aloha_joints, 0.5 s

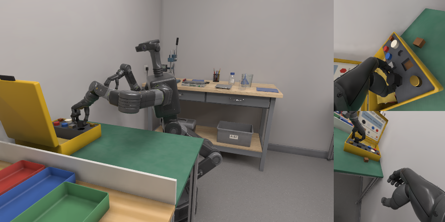R joints 37 54 21 132 87 -97 12, 393 -285 982, 18 21 -96, 83 50 26, 48, tips 15 15 124, 21 78 125, 4 79 125, -13 79 121, -27 81 109. L joints 110 56 -93 116 64 -69 35, 536 218 895, 11 22 -97, -90 43 0, 31, tips 15 -22 124, 24 -67 126, 7 -68 125, -10 -43 56, -22 -42 51. Torso joints 173. Base. Camera 258 1408 1307, -17 -94 -29, -98 18 2
[1.920, 0.982, -1.627, 2.027, 1.124, -1.203, 0.615, 0.32, 0.015, -0.022, 0.124, 0.024, -0.067, 0.126, 0.007, -0.068, 0.125, -0.010, -0.043, 0.056, -0.022, -0.042, 0.051, 0.639, 0.942, 0.364, 2.308, 1.526, -1.691, 0.210, 0.50, 0.015, 0.015, 0.124, 0.021, 0.078, 0.125, 0.004, 0.079, 0.125, -0.013, 0.079, 0.121, -0.027, 0.081, 0.109, 0.173, 0.000, 0.000, 0.000]

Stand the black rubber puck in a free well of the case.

[1.900, 0.993, -1.632, 2.024, 1.116, -1.180, 0.602, 0.17, 0.017, -0.035, 0.122, 0.023, -0.059, 0.124, 0.006, -0.064, 0.124, -0.010, -0.043, 0.056, -0.022, -0.042, 0.051, 0.639, 0.942, 0.364, 2.308, 1.526, -1.691, 0.211, 0.51, 0.015, 0.015, 0.124, 0.021, 0.079, 0.125, 0.004, 0.079, 0.125, -0.013, 0.078, 0.121, -0.027, 0.080, 0.110, 0.173, 0.000, 0.000, 0.000]
